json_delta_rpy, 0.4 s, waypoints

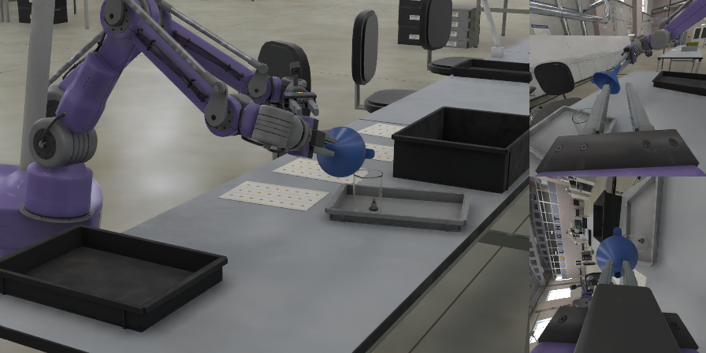R 493 -424 208, 70 61 -37, -25 -27 -93, 17. L 521 -180 231, -14 -99 0, -99 14 0, 29. Camera -121 -2162 692, 25 92 -29, 97 -26 0

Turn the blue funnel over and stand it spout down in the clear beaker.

{"right": {"position": {"x": 9.7, "y": 66.7, "z": 17.3}, "rotation": {"roll": 12.2, "pitch": -11.4, "yaw": 0.5}, "grip": 0.00}, "left": {"position": {"x": 0.0, "y": -0.1, "z": 0.0}}}
